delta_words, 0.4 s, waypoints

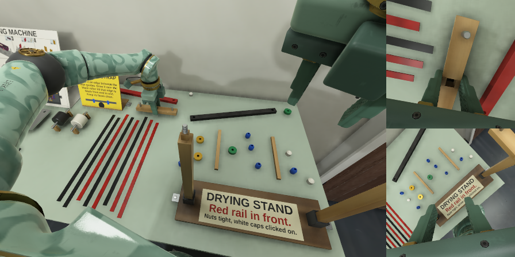R 148 132 146, 22 94 27, 77 0 -64, 46. L -155 507 529, -1 100 1, 17 -1 99, 27. Base. Head 24 50. Camera 1327, 0 77 64, 100 0 0

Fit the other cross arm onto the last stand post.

R right 113 up 47 away 37 tipnear 14 tipleft 10 L right 63 up 122 near 74 tipnear 1 cw 19 tipright 2 close 10 B500500500
